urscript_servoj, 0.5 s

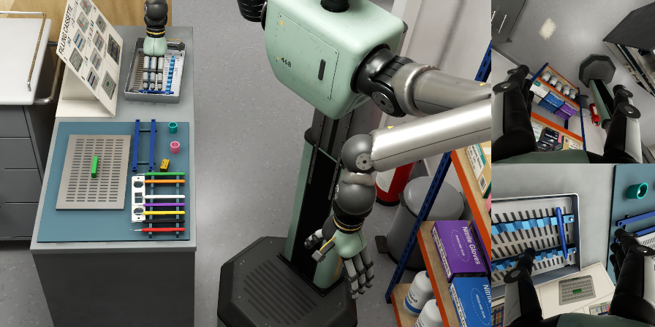R joints 71 121 -119 104 -37 16 25, 158 -594 85, 22 22 -95, 66 69 31, 121, tips 0 -71 145, 23 70 147, 0 68 147, -23 70 147. L joints -20 124 19 121 -70 25 -133, 422 397 351, 0 0 -100, 0 -100 0, 126, tips 0 76 145, 23 -74 147, 0 -74 147, -23 -74 147. Torso joints 915. Base. Camera 1143 795 1487, -50 -47 -73, -74 67 6
servoj([1.2479, 2.1083, -2.0702, 1.8167, -0.6375, 0.2735, 0.4400]) # right
rq_move(9) # right
set_thumb([0.000, -0.071, 0.145]) # right
set_index([0.023, 0.070, 0.147]) # right
set_middle([0.000, 0.068, 0.147]) # right
set_ring([-0.023, 0.070, 0.147]) # right
servoj([-0.3420, 2.1559, 0.3399, 2.1046, -1.2204, 0.4346, -2.3287]) # left
rq_move(0) # left
set_thumb([0.000, 0.076, 0.145]) # left
set_index([0.023, -0.074, 0.147]) # left
set_middle([0.000, -0.074, 0.147]) # left
set_ring([-0.023, -0.074, 0.147]) # left
set_torso([0.915])
set_base([0.000, 0.000, 0.0000])

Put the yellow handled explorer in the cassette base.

servoj([1.2387, 2.0972, -1.9879, 2.0011, -0.6908, 0.1286, 0.5775]) # right
rq_move(77) # right
set_thumb([0.000, -0.057, 0.145]) # right
set_index([0.023, 0.049, 0.147]) # right
set_middle([0.000, 0.047, 0.147]) # right
set_ring([-0.023, 0.049, 0.147]) # right
servoj([-0.3450, 2.1567, 0.3405, 2.1037, -1.2187, 0.4338, -2.3282]) # left
set_base([0.000, 0.000, 0.0002])
